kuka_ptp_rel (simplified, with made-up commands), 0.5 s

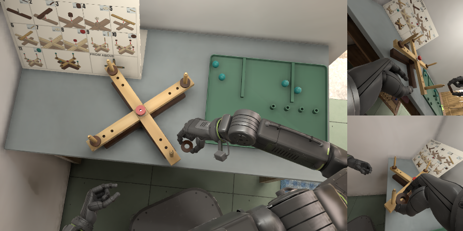R joints -12 54 -21 133 57 -50 20, 313 -130 185, -24 40 -88, 87 50 -1, 16, tips 13 18 104, 12 57 105, 6 38 53, -9 36 47, -18 35 43. L joints -30 35 -19 101 132 -32 -12, 287 110 107, 1 -100 1, -91 0 41, 8, tips 12 -25 105, 13 -54 106, 6 -37 62, -8 -33 55, -18 -33 50. Torso joints 856. Base. Camera 187 -37 1130, 23 -10 -97, -40 -92 0

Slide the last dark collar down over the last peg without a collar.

R: PTP_REL {A1 4.84, A2 -4.53, A3 -5.81, A4 -4.52, A5 0.34, A6 -1.47, A7 -5.09}
R: GRIP(1.1)
